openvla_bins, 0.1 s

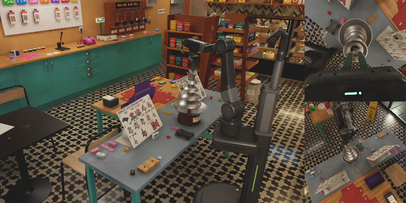R 331 -266 2089, -1 91 40, -16 -40 90, 20. Base. Camera 1093, 0 -91 -41

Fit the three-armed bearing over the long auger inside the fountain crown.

128 128 129 128 128 128 32 128 128 128
